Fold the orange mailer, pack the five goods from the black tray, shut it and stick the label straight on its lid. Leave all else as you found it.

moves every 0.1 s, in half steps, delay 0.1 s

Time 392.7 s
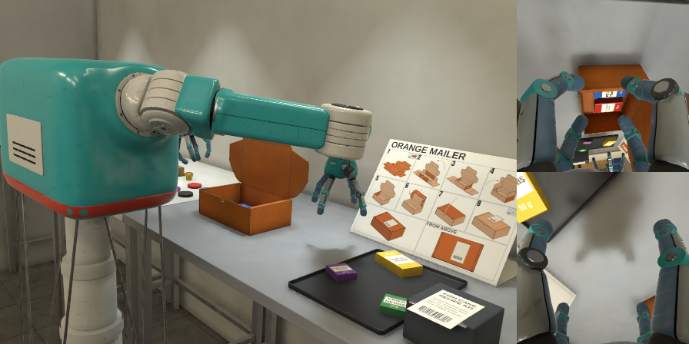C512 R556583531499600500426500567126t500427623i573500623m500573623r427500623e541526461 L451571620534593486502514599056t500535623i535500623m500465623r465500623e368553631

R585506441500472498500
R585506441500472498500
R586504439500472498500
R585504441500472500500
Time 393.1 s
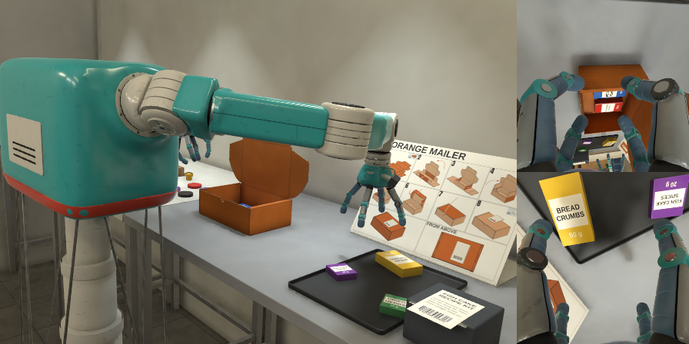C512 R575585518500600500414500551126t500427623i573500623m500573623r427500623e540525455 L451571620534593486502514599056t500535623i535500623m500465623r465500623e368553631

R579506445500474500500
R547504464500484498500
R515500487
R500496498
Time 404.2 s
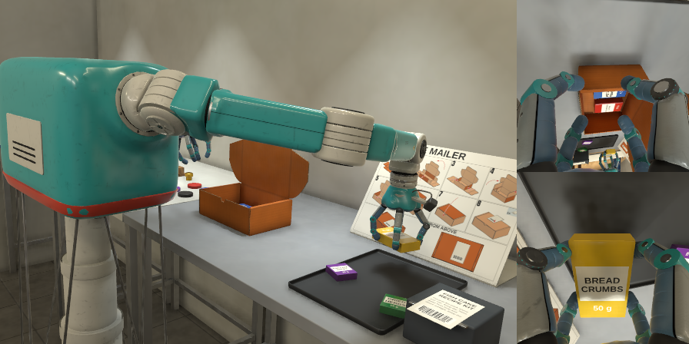C512 R584594506500600500406500533075t500455623i543500623m500544623r455500623e539527450 L451571620534593486502514599056t500535623i535500623m500465623r465500623e368553631

R423476558500528500500m498452478
R416474563500532500500m498452478
R416474563500532500500m497452478
R416474563500532500500m497452478
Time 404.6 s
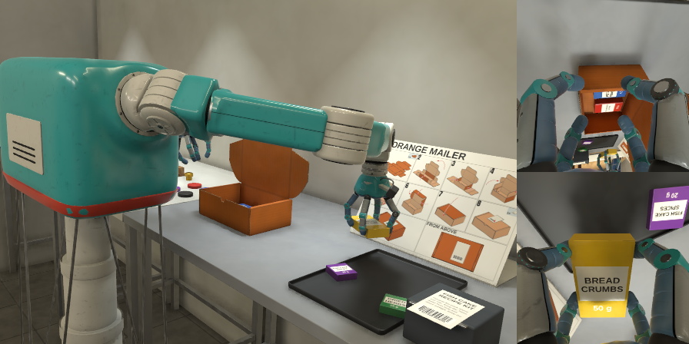C512 R568589518500600499415500552075t500455623i543500623m500544623r455500623e539527452 L451571620534593486502514599056t500535623i535500623m500465623r465500623e368553631

R418474563502532500500m497452478
R416474563502532502500m497452478e504500543
R416474563500532502500m497452478
R418476563500530500500m497452478
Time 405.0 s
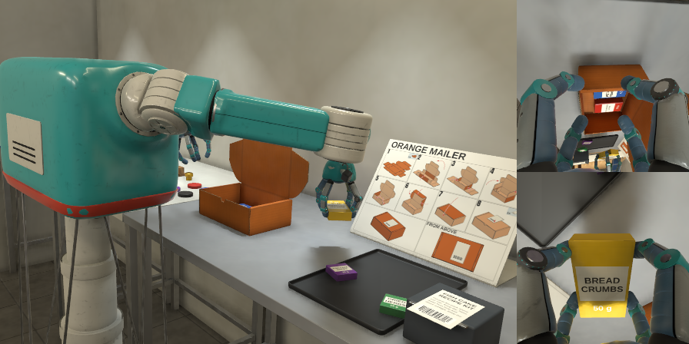C512 R551584532500600500429500571075t500455623i543500623m500544623r455500623e540527459 L451571620534593486502514599056t500535623i535500623m500465623r465500623e368553631

R418480565500530500500m497452478
R420482565500530502500m497452478
R422486568500530502500m497452478
R424492572500530500500m497452478
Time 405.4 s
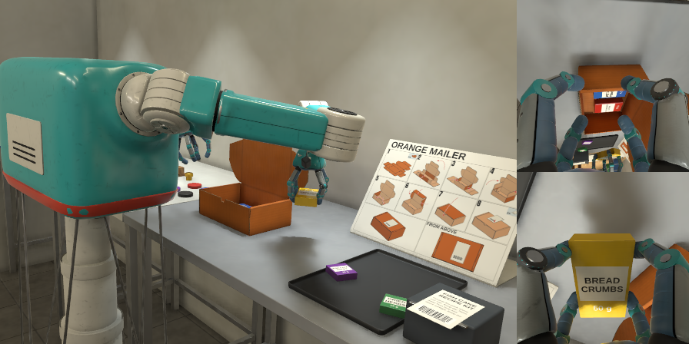C512 R533581547500600499447500585075t500455623i543500623m500544623r455500623e540529472 L451571620534593486502514599056t500535623i535500623m500465623r465500623e368553631

R425496576502528500500m497452477
R427500578502526500500m497452477
R429504576500526500500m496452478
R429506578500526500500m496452478
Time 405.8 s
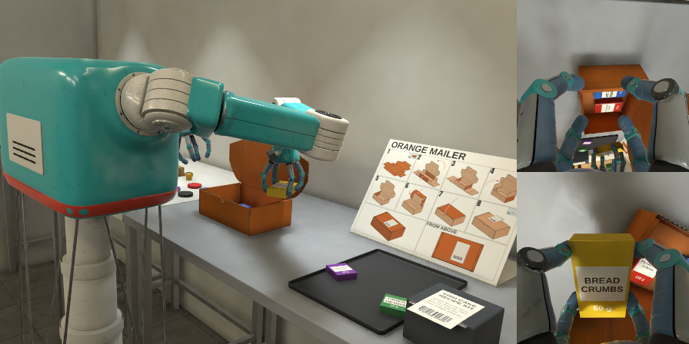C512 R518581563500600500465500594075t500455623i543500623m500543623r455500623e535532491 L451571620534593486502514599056t500535623i535500623m500465623r465500623e368553631

R429506580500526500500m496452477
R429506578502526500500m496452477
R429506578502526500500i453500479m496452478
R429506578502524500500m496452478e437494579
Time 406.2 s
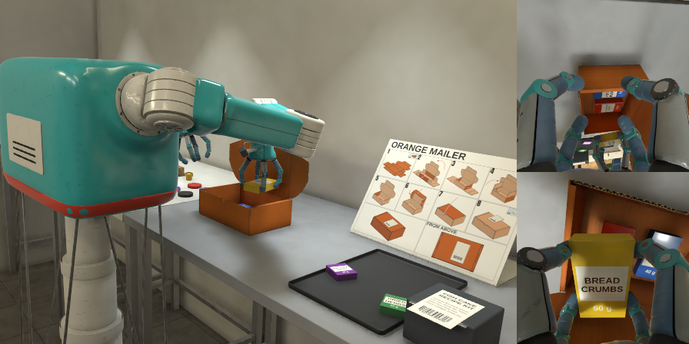C512 R503583581500600500484500599075t500455623i543500623m500543623r455500623e525534509 L451571620534593486502514599056t500535623i535500623m500465623r465500623e368553631

R429506578500524500500m496452478
R429506580500526500500m496452478
R445504559502520500500i454500479m496452478
R474498528m496452478
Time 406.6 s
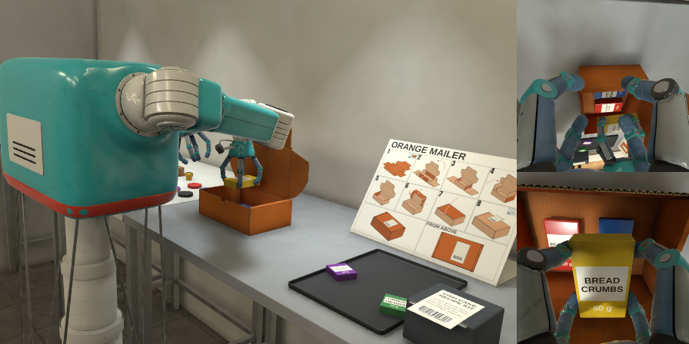C512 R488585598500600499503501600075t500455623i543500623m500543623r455500623e509533526 L451571621534593486502514599056t500535623i535500623m500465623r465500623e368553631

R496496504502502500500m496452477
Rm496452477
Rm496452477
R500512500m496452477
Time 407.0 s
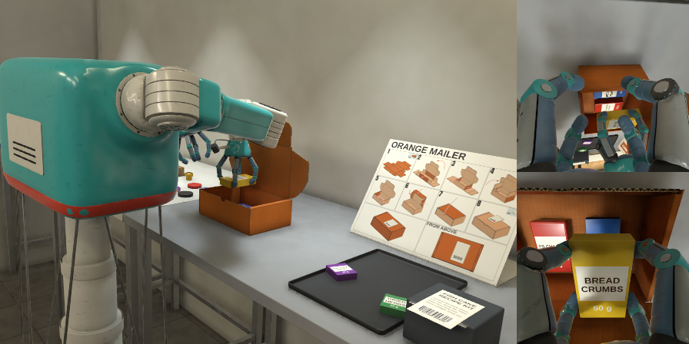C512 R486585599500600500505500600075t500455623i543500623m500543623r455500623e505533529 L451571620534593486502514599056t500535623i535500623m500465623r465500623e368553631

R500538500m496452477
R498556500m496452477r550500476
R498556500m496452477
R498546500m496452477
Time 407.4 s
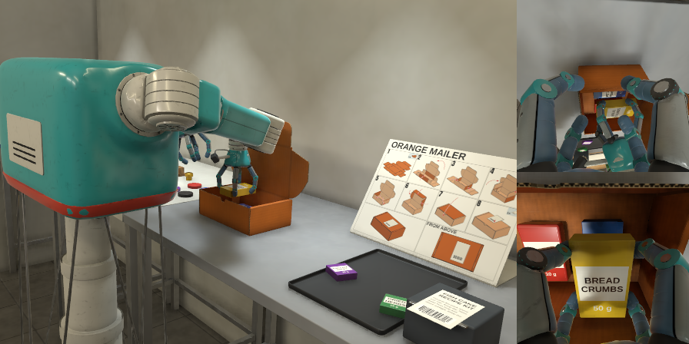C512 R486594600500600500505500600075t500455623i543500623m500543623r455500623e503536529 L451571620534593486502514599056t500535623i535500623m500465623r465500623e368553631

R498536498m496452477
R498528498m496452477
R498522498m496452477
R500512500i454500480m495452477
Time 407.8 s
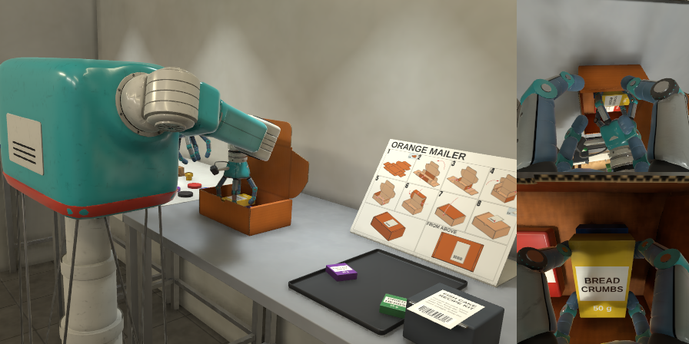C512 R486602600500600500505500600075t500455623i543500623m500543623r455500623e501541529 L451571620534593486502514599056t500535623i535500623m500465623r465500623e368553631

R500502500m495452477
Rm495452478
Rm495452478r551500476
R498496498500502500500m495452477
Rm495452477
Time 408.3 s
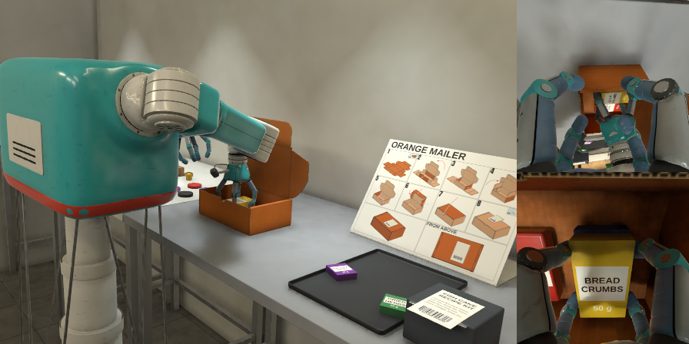C512 R486604600500600500505500600075t500455623i543500623m500544623r456500623e500542529 L451571620534593486502514599056t500535623i535500623m500465623r465500623e368553631

Ri455500480m495452477
Rt500518497i475500494m497473493r529500493
Rt500499500i499500500m500500501r500500501
Rt500498500i501500500m500501500r499500500
Rt500498500i502500500m500502500r498500500
